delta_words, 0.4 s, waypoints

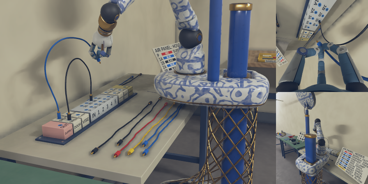R -185 226 1400, -30 75 59, -84 -51 21, 1, tips 0 -3 141, 12 2 145, -10 3 145. Base. Camera 530, -1 27 96, 100 3 0

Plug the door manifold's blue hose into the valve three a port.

R right 21 down 121 away 53 tipnear 10 cw 15 tipleft 22 close 1t500505497i481494488m519492488 B500500500
